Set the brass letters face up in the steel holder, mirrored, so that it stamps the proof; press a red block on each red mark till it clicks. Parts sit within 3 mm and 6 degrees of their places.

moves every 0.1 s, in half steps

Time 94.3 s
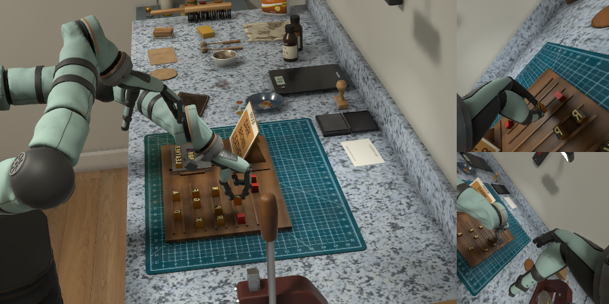C529 R456657561500600500596500527080t513490603i518589604m503590605e423639485 L491723599499600500400499491004t512473604i513449605m505463557e417675653

L472482558501500507500
L463490578500500509500m500500498
L457496588499498511500
L455498592499498511500e469492583
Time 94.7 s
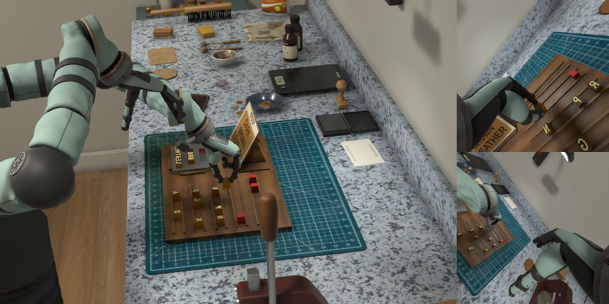C529 R456657561500600500596500527080t513490603i518589604m503590605e423639485 L484721614494600500401494490004t512473604i513450605m505463554e414673669

L454496593500500509500t502487496m500499499
L454496593499500511500
L453498595499500511500
L453498595499500511500
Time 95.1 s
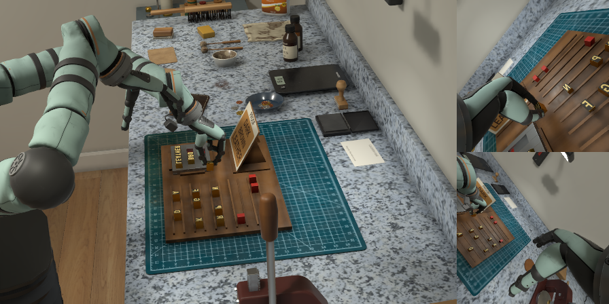C529 R456657561500600500596500527080t513490603i518589604m503590605e423639485 L475721634488599499401487490004t513473604i513450605m505462553e404672687

L454498593499500511500
L456498590500500509500
L460500583500500509500
L467502566500500509500
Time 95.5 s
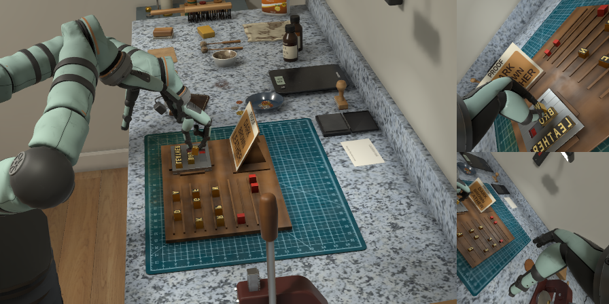C529 R456657561500600500596500527080t513490603i518589604m503590605e423639485 L466721654481598498402481491004t513473604i513450605m505462553e393671700

L478502543
L487500523
hold
hold
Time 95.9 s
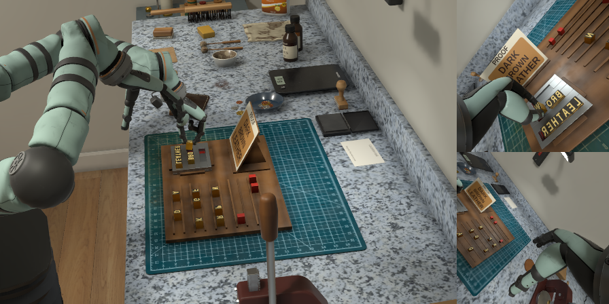C529 R456657561500600500596500527080t513490603i518589604m503590605e423639485 L463722660479598498403479491004t513473604i513450605m505462553e389671703

hold
L497496501
L497498501
L497510501502498501500
L500522500
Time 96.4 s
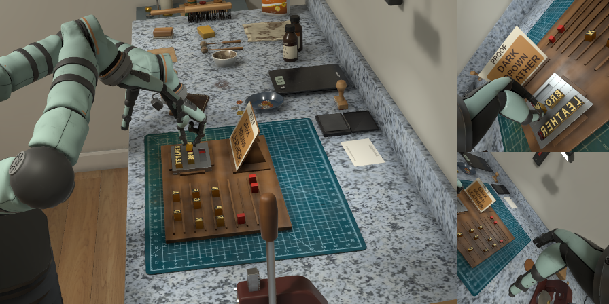C529 R456657561500600500596500527080t513490603i518589604m503590605e423639485 L463724661479598498403479490004t513473604i513450605m505462553e389671703

L500518500
L498510499
L501504498
L501500498
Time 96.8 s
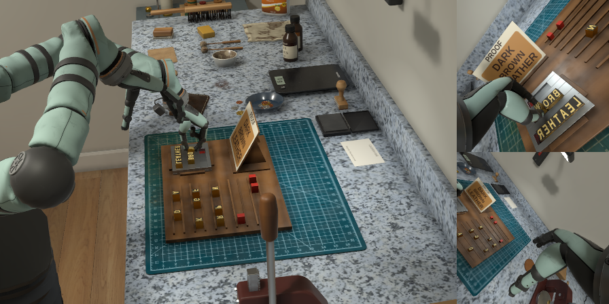C529 R456657561500600500596500527080t513490603i518589604m503590605e423639485 L464726660478598498403478490004t513473604i513450605m505462553e390673703

L497500498501498489500
L493502496503498479500
L490504497503500474500
L490506497501502473500
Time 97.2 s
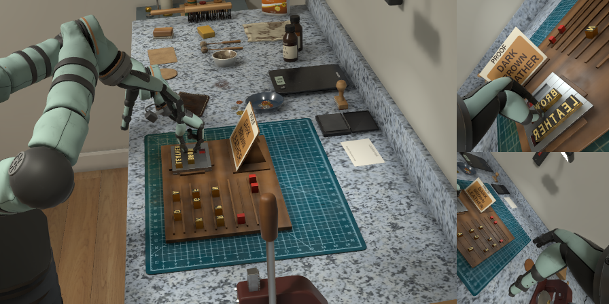C529 R456657561500600500596500527080t513490603i518589604m503590605e423639485 L463728660494600500401494489004t513473604i513450605m505462553e386675705

L494504499501500482500
hold
hold
L498498499t501490497i501509497
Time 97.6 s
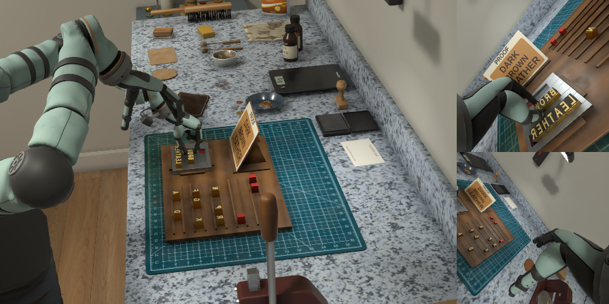C529 R456657561500600500596500527080t513490603i518589604m503590605e423639485 L463728660499600500401499489005t513473604i513450605m505462553e384676707

Lt500497499i500503499
Lt500501500i500499500
Lt500501500i500499500
Lt500502500i500498500
Lt500502500i500498500
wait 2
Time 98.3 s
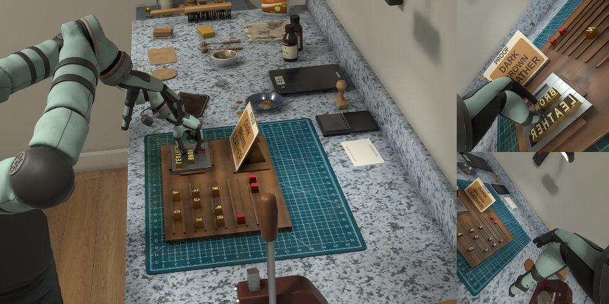C529 R456657561500600500596500527080t513490603i518589604m503590605e423639485 L463728660499600500401499489009t512476604i513447605m505462553e384676707

Lt501502500
L496486500
L497476498
L501474489t500501500
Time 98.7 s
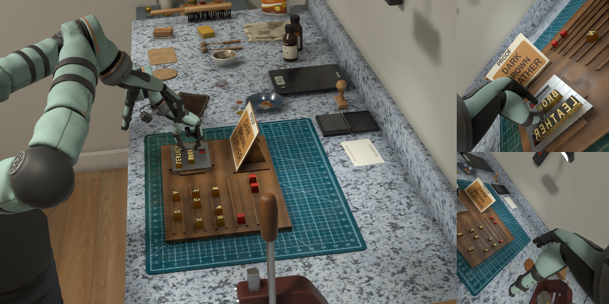C529 R456657561500600500596500527080t513490603i518589604m503590605e423639485 L463725659499600500401499489010t513477604i513447605m505462553e384675707

L507476479i500499500m500501504
L516482456t500499500m500500504
L524490433500502500500i500499500m500500503
L530494416i500499500m500500506
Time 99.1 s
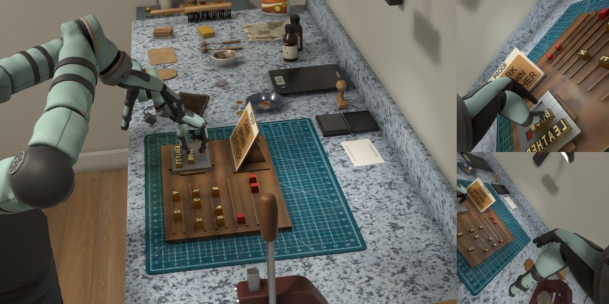C529 R456657561500600500596500527080t513490603i518589604m503590605e423639485 L467723648498600500401499490010t513477604i513445605m505463557e391674702

L533496406
L535496402499500497500
L534498404
L529500413m500500501e550500427
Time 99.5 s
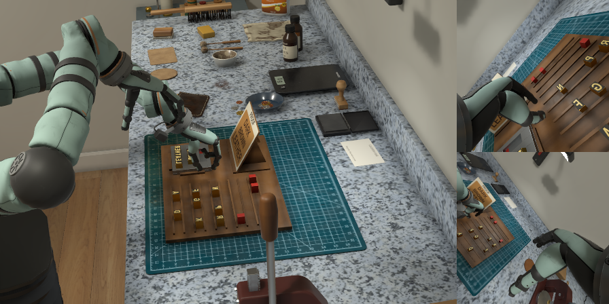C529 R456657561500600500596500527080t513490603i518589604m503590605e423639485 L475723627499600500401499490010t513477604i513445605m505463562e405675686

L526502423
L519502446
L512500467
L503498486
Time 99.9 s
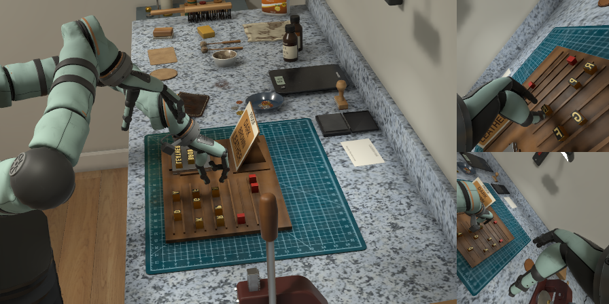C529 R456657561500600500596500527080t513490603i518589604m503590605e423639485 L479724616499600500401499490010t513477604i513445605m505463562e411675675

L499498497
hold
hold
L496514502t500502500i500498500
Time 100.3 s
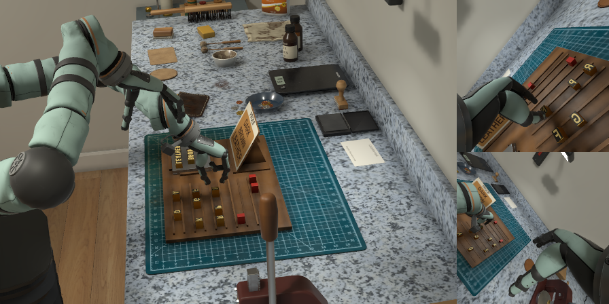C529 R456657561500600500596500527080t513490603i518589604m503590605e423639485 L479724616500600500401500490010t513477604i513445605m505463562e411676674

L496528502500498500500
L497522501
L497512501
Lt500501500
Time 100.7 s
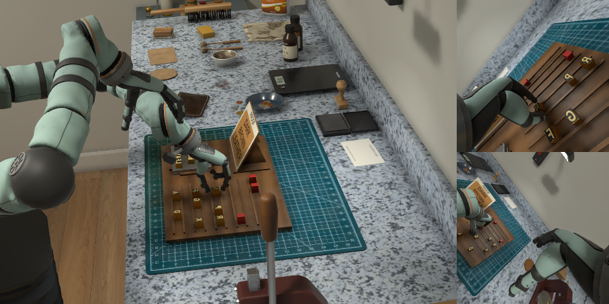C529 R456657561500600500596500527080t513490603i518589604m503590605e423639485 L479729616499600500401499489013t513478604i513443605m505463562e411679674

hold
L497498501
hold
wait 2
Lt500495500i500504500
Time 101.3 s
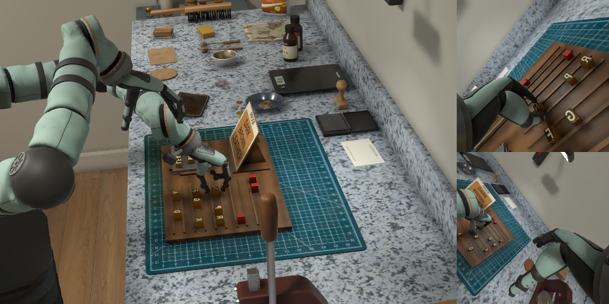C529 R456657561500600500596500527080t513490603i518589604m503590605e423639485 L479729616499600500401499489013t513479604i513443605m505463562e411679674

hold
Li500504500
Lt500496500i500505500
Lt500496500
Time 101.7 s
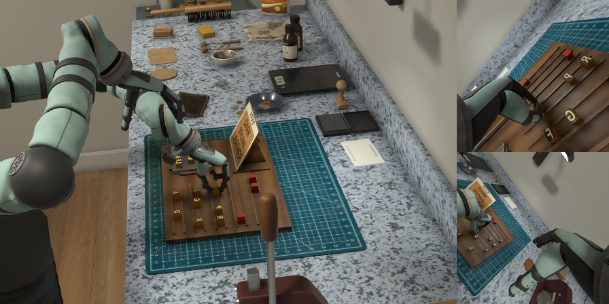C529 R456657561500600500596500527080t513490603i518589604m503590605e423639485 L479729616499600500401499489006t513474604i513447606m505463562e411679674

Lt500498500i500501500
Lt500496499i501505499
Lt500491497i501510497m500500497
Lt501487496i502514495
Lt501488496
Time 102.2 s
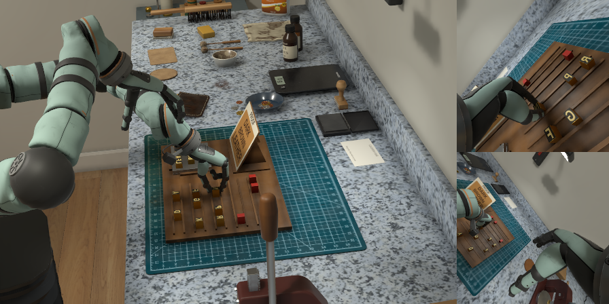C529 R456657561500600500596500527080t513490603i518589604m503590605e423639485 L479729616499600500401499489004t513473604i513449605m506463560e411679674

L497488501t501486496i502514495m500500497
L497472501
L494464506m500500497
L491462516499500502500
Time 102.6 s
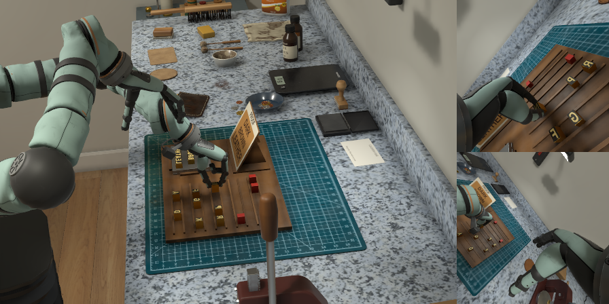C529 R456657561500600500596500527080t513490603i518589604m503590605e423639485 L479725616499600500401499489004t513473604i513449605m506463557e411676675

L487468534499500506500m500500497
L478482559500500509500
L472492574500500509500
L472496578499500511500m500500498
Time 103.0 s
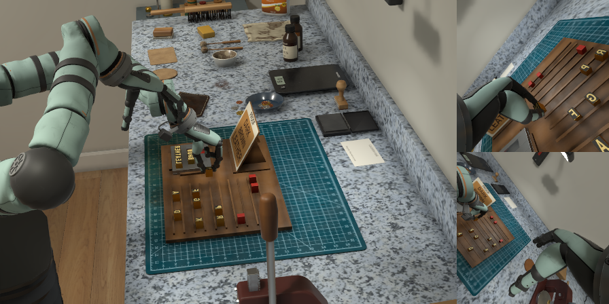C529 R456657561500600500596500527080t513490603i518589604m503590605e423639485 L475721627494600500401494489004t513472605i513449605m506463555e406674684

L473498576499502511500
L474498575499502511500
L474496575499500511500
L473496576499500511500
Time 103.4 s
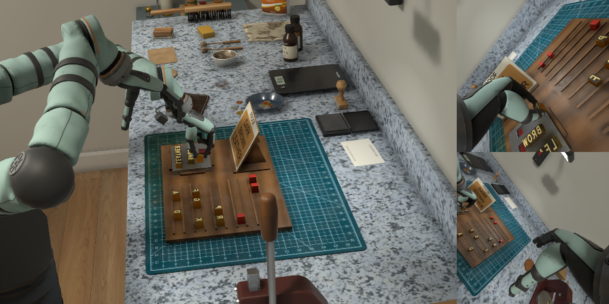C529 R456657561500600500596500527080t513490603i518589604m503590605e423639485 L469721644487599498401486490004t513472605i513449605m506463553e398673695

L471498575499500511500
L471500575499500511500
L477500565501502507500
L483500546
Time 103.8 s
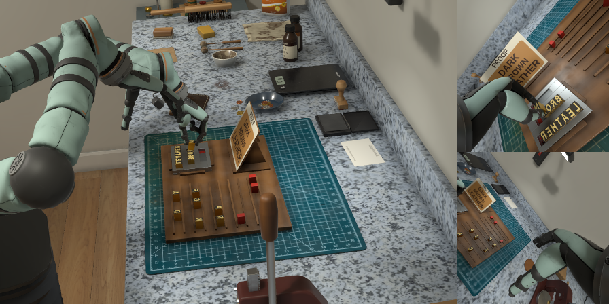C529 R456657561500600500596500527080t513490603i518589604m503590605e423639485 L464722660480598498403480491004t513472605i513449605m506463553e389673703

L489500524501500503500
L495498509
hold
hold
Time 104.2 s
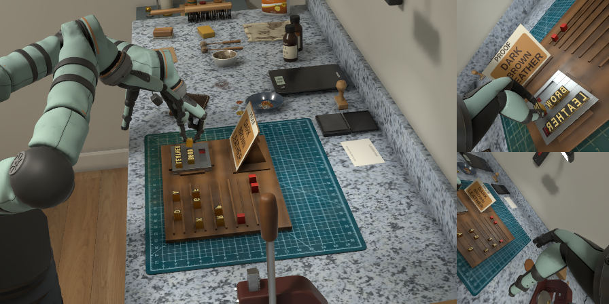C529 R456657561500600500596500527080t513490603i518589604m503590605e423639485 L463722663479598498403479491004t513472605i513449605m506463553e387673705

hold
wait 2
L498498496
hold
hold
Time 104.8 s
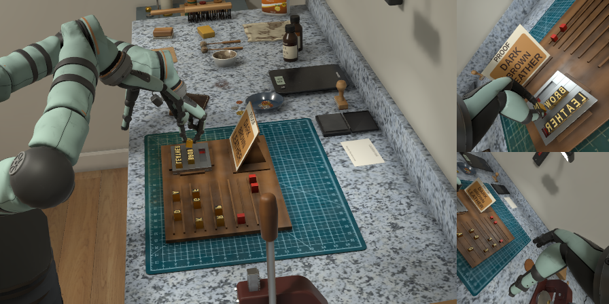C529 R456657561500600500596500527080t513490603i518589604m503590605e423639485 L463722663479598498403479491004t513472605i513449605m506463553e388673704

hold
L497510501500498500500
L496520502500496500500
L497518501
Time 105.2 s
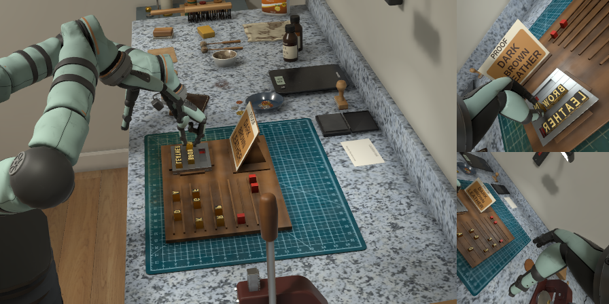C529 R456657561500600500596500527080t513490603i518589604m503590605e423639485 L463725663478598498403478489004t513472605i513449605m506463553e387674704

L500510500
L503504499
L502500497501500498500
L498500496501500489500
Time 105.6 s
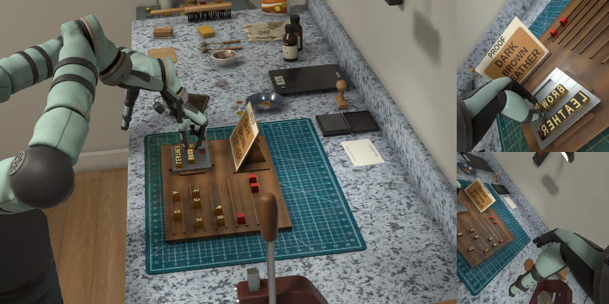C529 R456657561500600500596500527080t513490603i518589604m503590605e423639485 L463727663480598498403480489004t513473605i513450605m506463553e388675704

L493502496503500479500
L490506497504500472500
L490506497504500472500
L495502497501500482500
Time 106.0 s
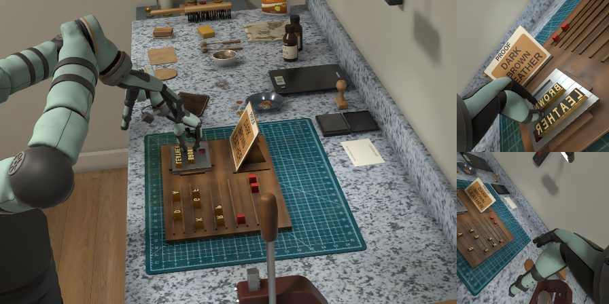C529 R455657561500600500596500527080t513490603i518589604m503590605e423639485 L462728663499600500401499489004t513473605i513450605m506463553e383678708

L497500498
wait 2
Lt501493498i501507498
Lt501500500i500500501
Lt500501500i500499500
Lt500502500i500499500
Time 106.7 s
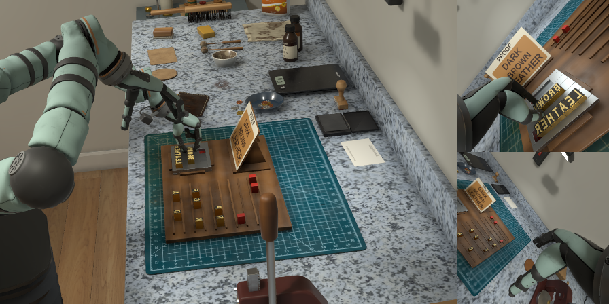C529 R456657561500600500596500527080t513490603i518589604m503590605e424639485 L462728662500600500401500489006t513474605i513448606m506463553e382678708

Lt500502500i500498499
Lt500503500i500497500
Lt500503500i500497500
Lt500504500
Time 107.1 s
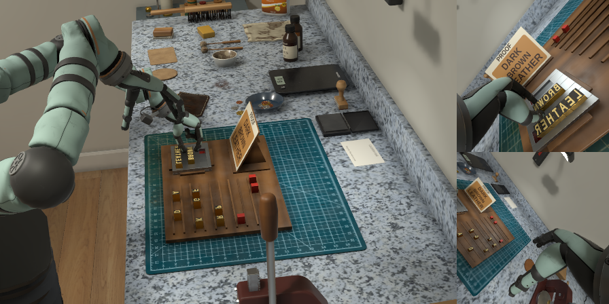C529 R456657561500600500596500527080t513490603i518589604m503590605e423639485 L462728662500600500401500489008t513475604i513446606m506463553e382678708

hold
Lt500504500
L497492498
L496480500t500505501
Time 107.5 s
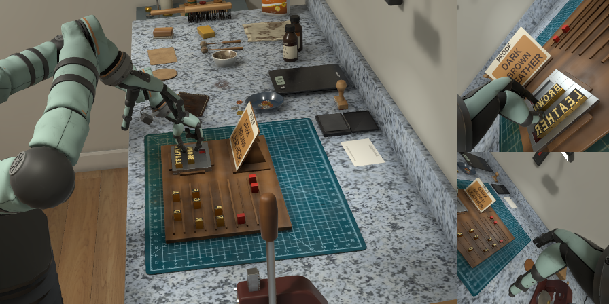C529 R456657561500600500596500527080t513490603i518589604m503590605e423639485 L462728662499600500401499489010t512476604i513445606m506463553e382678708

L498474496
L499472486t500501501
L497476464t500499500m500500501
L495486440t500497500m500501505
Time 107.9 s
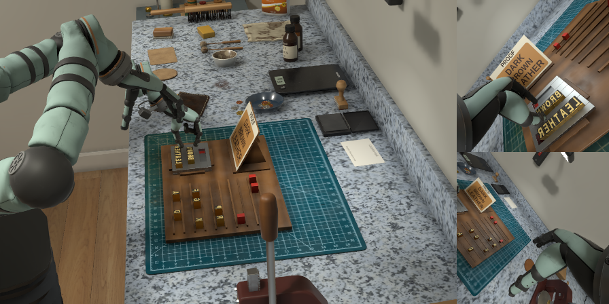C529 R455657562500600500596500527080t513490603i518589604m503590605e423639485 L462723659500600500401500489013t512479605i513445606m506463553e384676707

L494494418m500501506
L494496405500502500500m500500506
L495496400e559494448
L494496398m499499503
